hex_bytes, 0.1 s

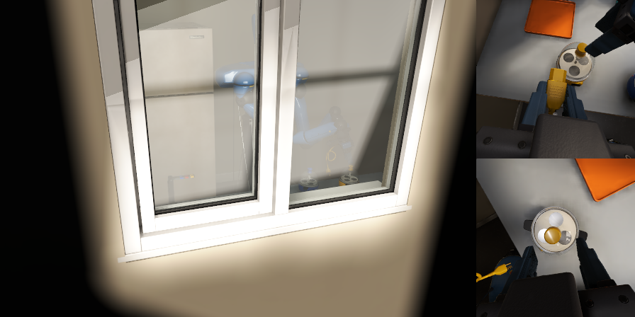R 655 906 2155, 31 95 1, 1 0 -100, 57. L 681 862 2312, 26 71 -65, -95 7 -31, 26. Base. Camera 1094, 0 39 92, 100 0 0

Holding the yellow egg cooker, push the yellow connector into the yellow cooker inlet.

800800800800800800656800800800800800800FFF800800800
